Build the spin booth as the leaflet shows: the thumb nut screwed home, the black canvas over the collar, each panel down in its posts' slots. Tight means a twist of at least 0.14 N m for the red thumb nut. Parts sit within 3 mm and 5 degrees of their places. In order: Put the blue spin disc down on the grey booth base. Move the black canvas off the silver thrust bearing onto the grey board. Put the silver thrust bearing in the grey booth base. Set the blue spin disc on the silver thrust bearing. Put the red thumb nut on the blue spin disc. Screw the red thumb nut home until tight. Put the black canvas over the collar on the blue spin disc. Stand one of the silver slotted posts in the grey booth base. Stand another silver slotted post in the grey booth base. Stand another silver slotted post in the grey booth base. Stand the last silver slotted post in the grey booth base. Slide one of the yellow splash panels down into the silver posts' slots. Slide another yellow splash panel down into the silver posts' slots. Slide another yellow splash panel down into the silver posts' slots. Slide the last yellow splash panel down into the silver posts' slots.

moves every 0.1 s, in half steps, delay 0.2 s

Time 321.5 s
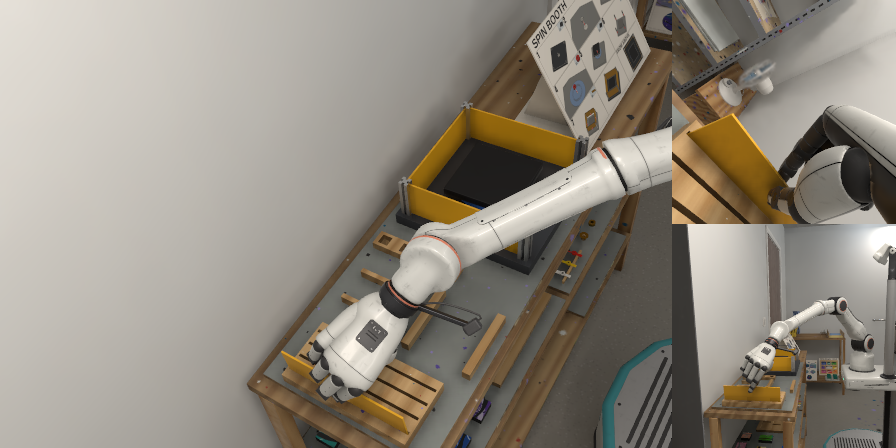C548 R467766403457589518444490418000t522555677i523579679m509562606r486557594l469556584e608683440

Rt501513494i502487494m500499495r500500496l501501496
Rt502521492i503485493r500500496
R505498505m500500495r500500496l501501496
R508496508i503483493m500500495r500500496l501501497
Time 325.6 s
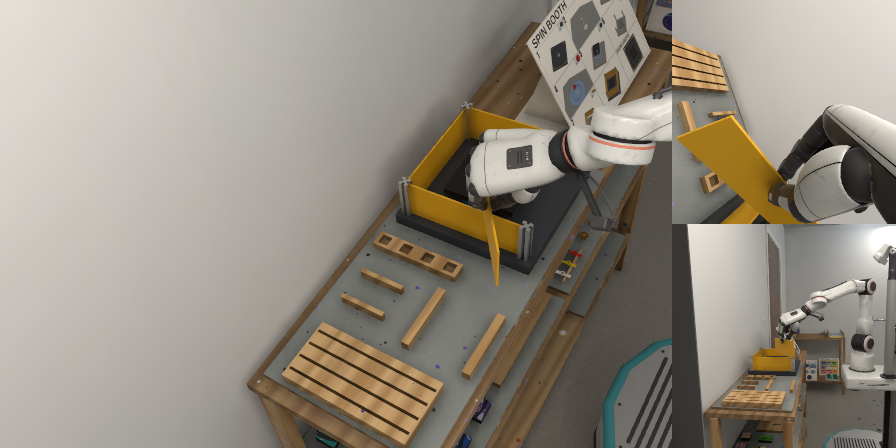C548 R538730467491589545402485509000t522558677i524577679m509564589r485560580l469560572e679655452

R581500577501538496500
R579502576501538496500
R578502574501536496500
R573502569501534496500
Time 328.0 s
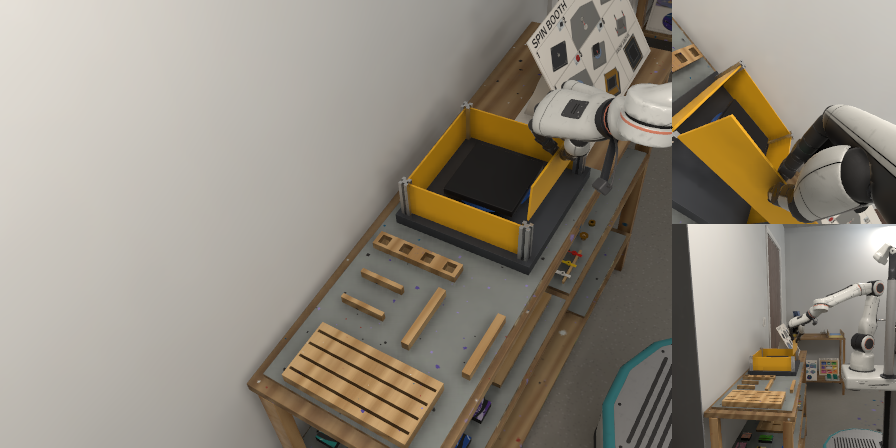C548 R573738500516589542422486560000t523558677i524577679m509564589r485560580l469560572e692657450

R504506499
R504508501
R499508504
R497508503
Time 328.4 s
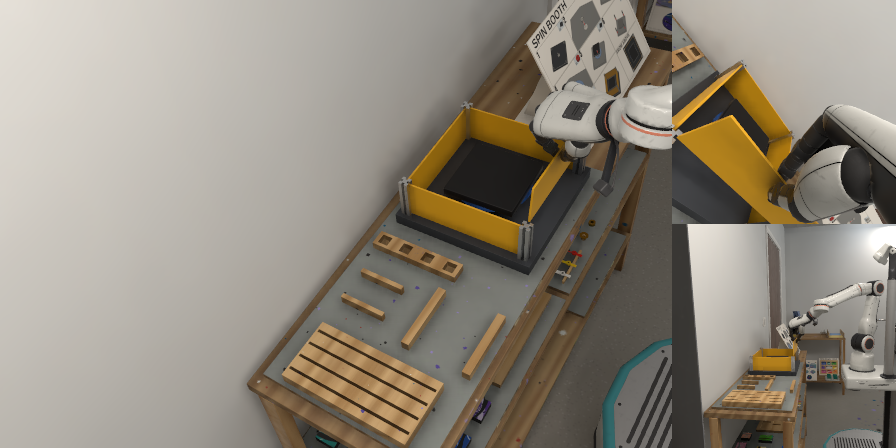C548 R574739500516589542422485560000t523558677i524577679m509564589r485560580l469560572e693657450

R498508501
R497510495505500497500
R496510491508500494500
R496506493507498496500
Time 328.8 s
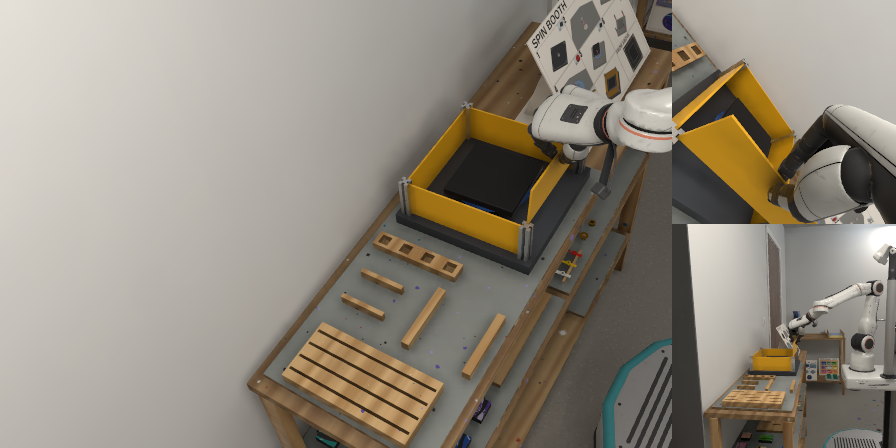C548 R573741500516589543422485560000t523558677i524577679m509564589r485560580l469560572e692657450

hold
R502498501500500500500
hold
R502502501
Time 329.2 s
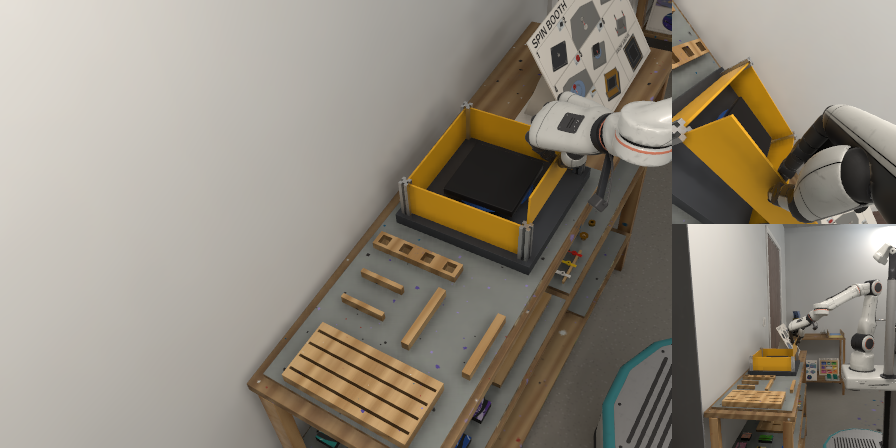C548 R572742499518587547421485559000t523558677i524577679m509564589r485560580l469560572e689657451

R502516501
R501532502
R501542502
R502546501499500498500
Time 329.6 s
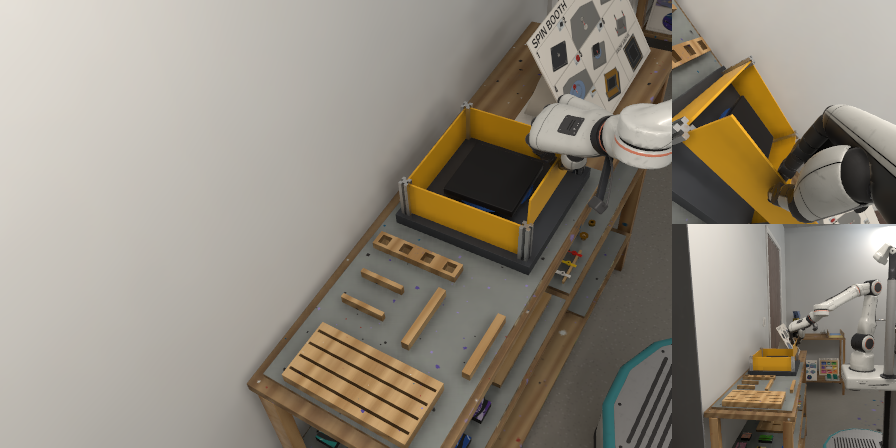C548 R573744499518587546421485559000t523558677i524577679m509564589r485560580l469560572e688656451

R500546500
R501546502
R501542502
R502536501
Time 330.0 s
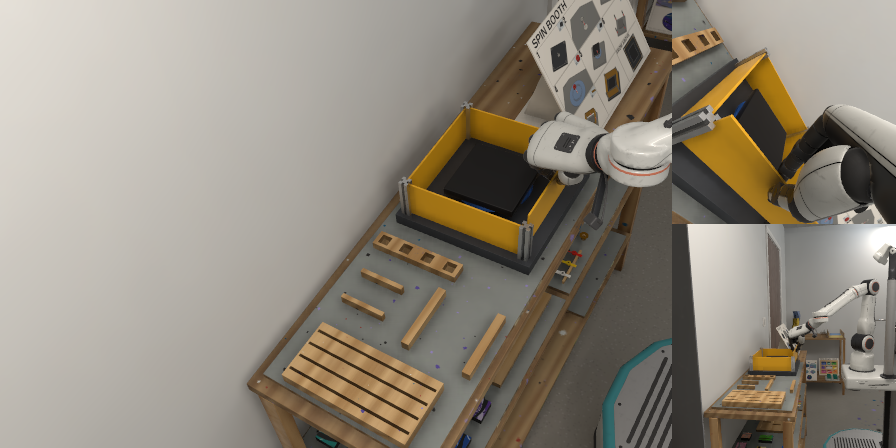C548 R573754499520587546421487559000t523558677i524577679m509564589r485560580l469560572e683656451

R502520501
hold
R502502501
hold
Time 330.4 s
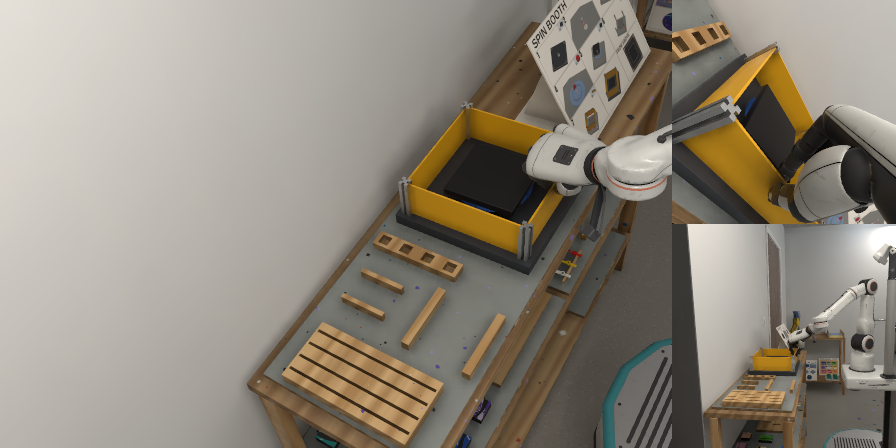C548 R572760499519587546421486559000t522558677i524577679m509564589r485560580l469560572e679655451

Rt503513496i501485495
Rt501504499i500495499
Rt500499500i501500500
Rt501499500i501501500
Rt501498500i501502500
Rt501498500i500502500
Rt500494500i499505499m500499502r500499502l500499502
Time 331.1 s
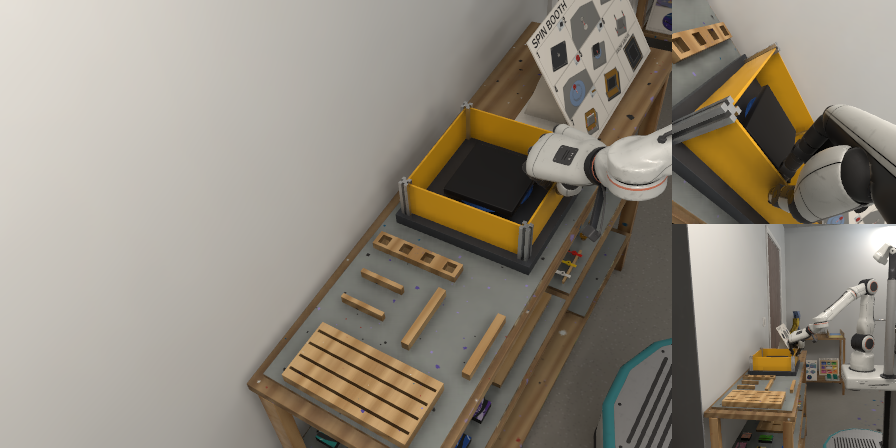C548 R572760499519587546421486559000t522556677i524579679m509564589r485560580l469560572e680655451

Rt499493500i498506499m500500503r501496504
Ri498504499m500498510r500498508l501497507
Rm500499507r500499506l502496506
R502496501m500499510r500500504l501498507
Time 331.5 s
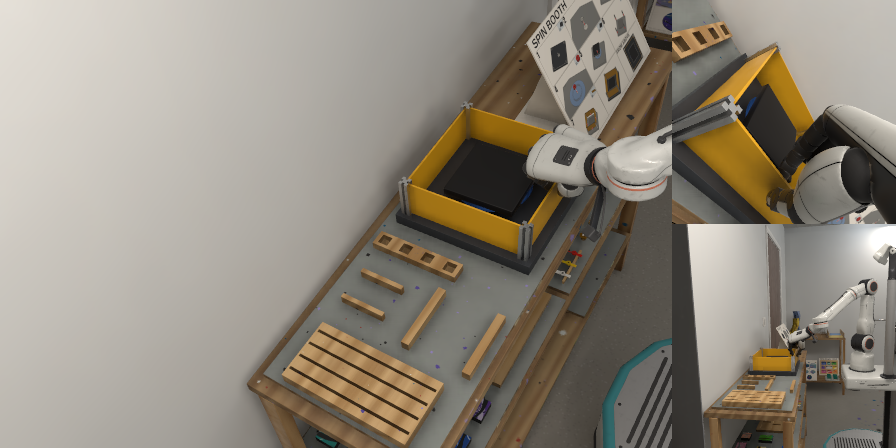C548 R572761499519587546421486559001t522551677i524583678m509563591r486559582l468559574e679655451

R502480501m499500507r500500503l501499505
R502462501m499500506r500500503l500501504
R501448502r500500503l501500503
R501438504m500500502r500500503
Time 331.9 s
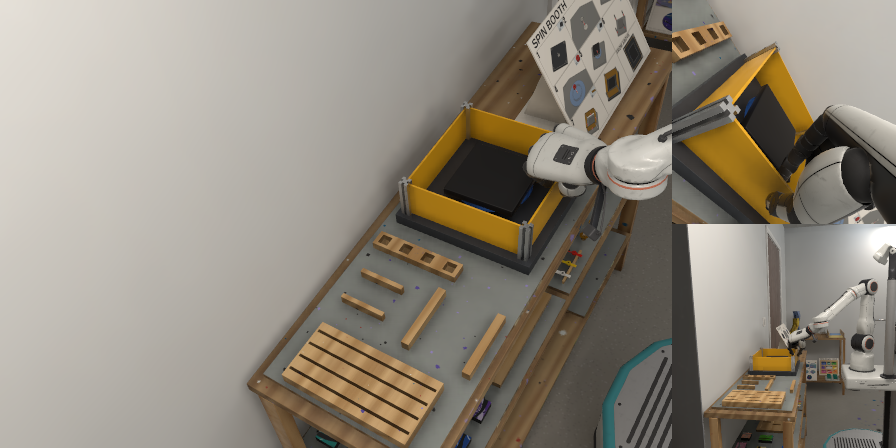C548 R573759499519587546421486559003t521548677i523585678m509561602r486557589l470555582e681655451

R504424516499498502500r500500503
R506416524499496504500
R507412529498494506500
R508420527498496506500
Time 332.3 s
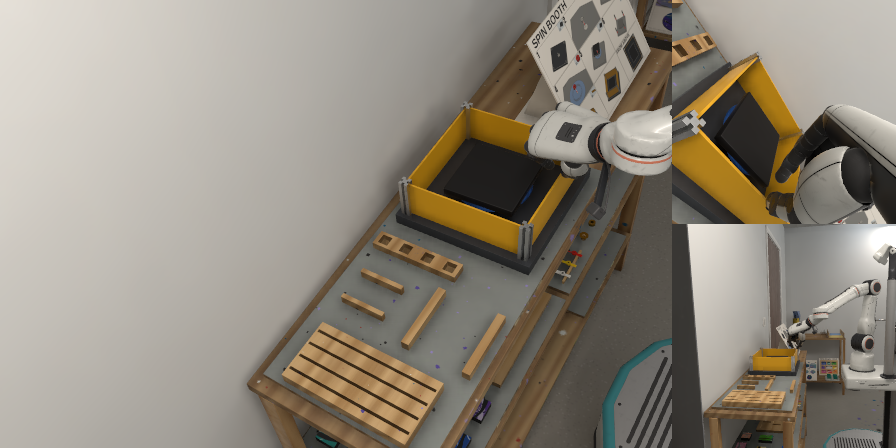C548 R573746500518587546420486559004t521548677i523585678m509561605r486557593l470555585e688656451

R507436522499496504500
R504456516499498504500
R502478509
hold
